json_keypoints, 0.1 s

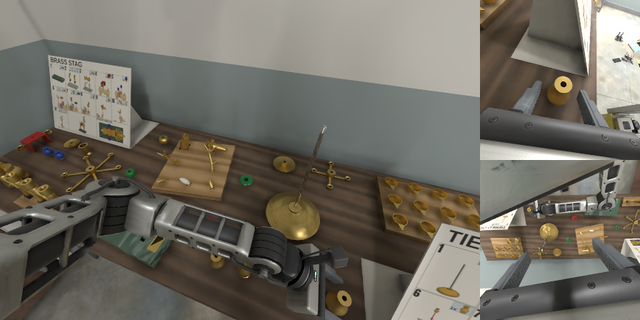R 313 23 594, 0 0 -100, 0 100 0, 110. L 230 -172 48, -12 -74 -66, -99 16 0, 64. Base. Head 8 45. Camera 120 11 533, 70 10 -71, 14 -99 0
{"right": {"points": [312.5, 22.6, 714.0, 312.8, -42.3, 593.9, 312.8, 87.7, 594.0]}, "left": {"points": [244.6, -82.4, 127.0, 188.3, -164.8, 48.2, 271.3, -178.5, 48.2]}, "base": [0.0, 0.0, 0.000], "head": [0.139, 0.787]}

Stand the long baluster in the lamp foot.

{"right": {"points": [312.5, 22.9, 713.9, 312.7, -42.1, 593.8, 312.7, 87.9, 593.9]}, "left": {"points": [243.3, -89.6, 109.1, 187.3, -172.0, 30.1, 270.2, -185.7, 30.2]}}
